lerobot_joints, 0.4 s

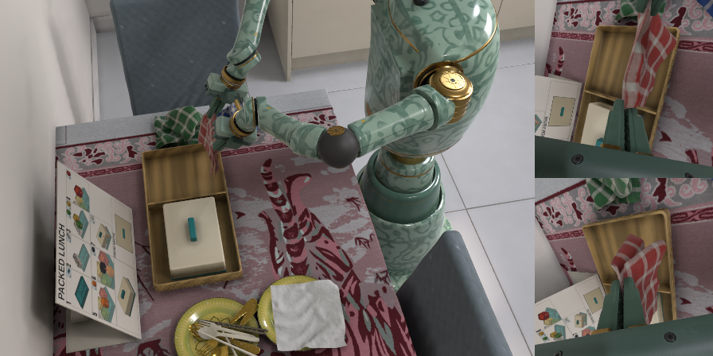R joints 106 17 -118 88 -127 60 156, 603 -64 220, 49 10 -86, -87 1 -50, 3. L joints 100 25 -111 90 81 -52 -3, 603 59 219, 48 -27 -83, -87 0 -50, 2. Torso joints 349. Base. Camera 676 1276 1629, -10 -61 -79, -98 19 -1
{"right_j1.pos": 106.0, "right_j2.pos": 17.3, "right_j3.pos": -118.5, "right_j4.pos": 87.7, "right_j5.pos": -126.7, "right_j6.pos": 59.8, "right_j7.pos": 155.7, "right_grip.pos": 3, "left_j1.pos": 99.9, "left_j2.pos": 25.2, "left_j3.pos": -110.8, "left_j4.pos": 89.8, "left_j5.pos": 81.3, "left_j6.pos": -52.0, "left_j7.pos": -2.7, "left_grip.pos": 2, "t1.pos": 348.8, "forward.pos": 0.0, "left.pos": 0.0, "turn_left.pos": 0.0}

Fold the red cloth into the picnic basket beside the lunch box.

{"right_j1.pos": 106.1, "right_j2.pos": 17.2, "right_j3.pos": -118.5, "right_j4.pos": 87.7, "right_j5.pos": -126.8, "right_j6.pos": 59.9, "right_j7.pos": 155.8, "right_grip.pos": 1, "left_j1.pos": 99.8, "left_j2.pos": 25.3, "left_j3.pos": -110.8, "left_j4.pos": 89.8, "left_j5.pos": 81.2, "left_j6.pos": -52.0, "left_j7.pos": -2.8, "left_grip.pos": 1, "t1.pos": 348.8, "forward.pos": 0.2, "left.pos": -0.9, "turn_left.pos": 0.0}
